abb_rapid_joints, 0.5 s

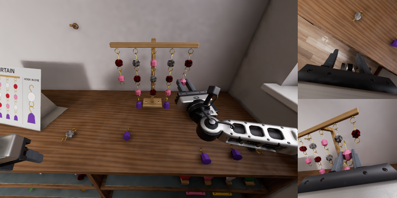R joints 27 69 -52 131 -47 -65 -77, 493 -292 1026, 96 -12 24, -12 -99 -3, 26. L joints 66 67 -59 136 71 -93 -116, 376 241 931, 34 0 -94, 1 -100 0, 56. Torso joints 358. Base. Head -18 35. Camera 124 -27 1248, 78 -25 -58, -31 -95 0
T_ROB_R: MoveAbsJ [27.0,68.7,-52.1,130.6,-47.1,-65.0,-76.8], vmax, fine, tool0;
T_ROB_R: g_MoveTo 25.7;
T_ROB_L: MoveAbsJ [65.5,67.4,-59.3,136.2,70.9,-93.5,-115.9], vmax, fine, tool0;
T_ROB_L: g_MoveTo 55.7;
Set_torso [357.8];
Set_base [0.0,0.0,0.0];
Set_head [-17.9,35.2];

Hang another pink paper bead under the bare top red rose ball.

T_ROB_R: MoveAbsJ [29.2,63.4,-54.1,125.3,-42.5,-74.9,-83.5], vmax, fine, tool0;
T_ROB_R: g_MoveTo 22.0;
T_ROB_L: MoveAbsJ [65.4,67.4,-59.4,136.2,70.7,-93.4,-115.9], vmax, fine, tool0;
